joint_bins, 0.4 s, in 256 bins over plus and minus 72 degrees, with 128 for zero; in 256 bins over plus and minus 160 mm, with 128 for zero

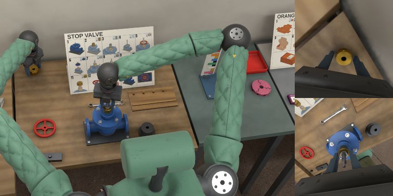R joints 119 27 -109 122 -71 73 110, 577 22 980, 0 0 -100, -38 -93 0, 33. L joints 96 31 -113 63 -76 74 -114, 1004 288 800, 0 0 -100, 59 -80 0, 62. Torso joints 552. Base. Camera -459 309 2437, 56 -25 -79, -29 -95 10

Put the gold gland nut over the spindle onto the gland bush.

128 128 128 128 128 128 128 75 128 128 128 128 128 128 128 50 128 128 128 128
